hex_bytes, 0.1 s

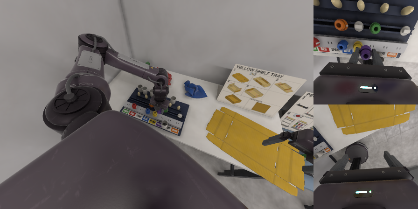R 448 401 50, 0 100 0, 72 0 -69, 110. L 17 628 356, 0 100 0, 92 0 -39, 37. Base. Head 44 57. Camera 1541, 0 84 54, 100 0 0

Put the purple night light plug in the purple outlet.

8008008008008008000007E3863869800800800FFE800800800800800
